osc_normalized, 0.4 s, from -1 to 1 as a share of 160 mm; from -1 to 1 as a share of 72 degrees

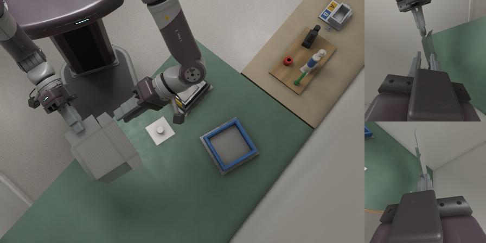R 494 -15 316, 91 28 -30, 39 -41 82, 0. L 513 109 367, 12 -87 -47, 5 48 -88, 24. Base. Camera 818 149 1314, -24 10 -96, 32 95 2

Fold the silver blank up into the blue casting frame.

[0.000, 0.000, 0.000, 0.000, 0.000, 0.000, 1.00, -0.087, -0.185, -0.056, -0.034, 0.256, 0.135, 0.56, 0.000, 0.000, 0.000]
